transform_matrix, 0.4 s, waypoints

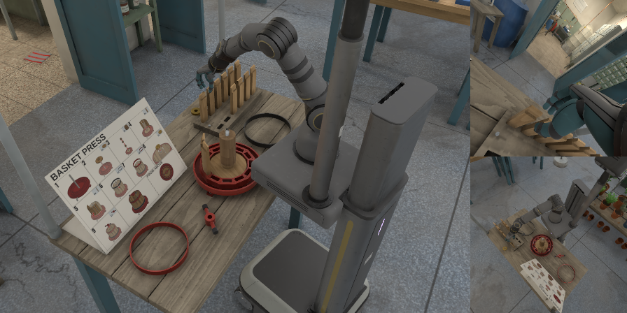R 546 25 186, -2 -1 -100, 100 4 -2, 27, tips 13 19 105, 18 59 105, 3 59 105. Base. Camera -434 886 1108, 49 -51 -70, -72 -69 0
matrix: -0.039 0.999 -0.017 0.546 0.999 0.039 -0.011 0.025 -0.010 -0.017 -1.000 0.186; gripper: 0.027; thumb: 0.013 0.019 0.105; index: 0.018 0.059 0.105; middle: 0.003 0.059 0.105
base: 0.000 0.000 0.000

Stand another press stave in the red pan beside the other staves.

matrix: -0.213 0.977 0.000 0.559 0.977 0.213 -0.001 0.031 -0.001 0.000 -1.000 0.106; thumb: 0.013 0.020 0.105; middle: 0.003 0.058 0.106
